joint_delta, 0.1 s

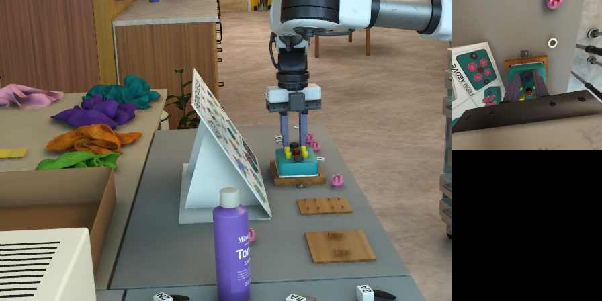R joints -5 101 104 118 86 73 -13, 511 -333 61, 0 1 -100, -99 13 0, 26. Torso joints 576. Base. Camera 1008 1079 497, -23 -93 -29, -97 25 -4

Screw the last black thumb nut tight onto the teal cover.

R500506504500495492217500 B500500500
